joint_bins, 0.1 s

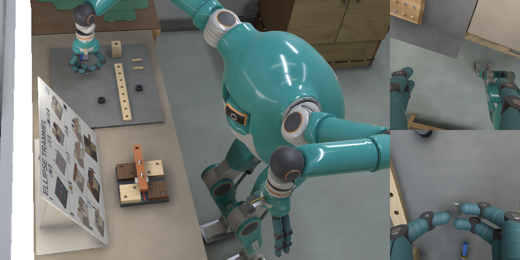R joints 119 97 -99 99 104 -77 41, 493 -427 45, 0 0 -100, 96 -28 0, 9, tips 0 -15 129, 12 16 131, -12 5 130. L joints 67 133 -30 106 -52 95 -78, 353 463 238, 0 0 -100, 0 -100 0, 126, tips 0 75 145, 12 -74 147, -12 -74 147. Torso joints 375. Base. Camera 929 986 1339, -37 -57 -73, -89 46 9

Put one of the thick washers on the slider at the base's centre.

130 122 131 134 128 125 141 0 128 128 128 128 128 128 128 128 128 128 128 128 128 128 128 128 255 128 128 128 128 128 128 128 128 128 128 128 128 128
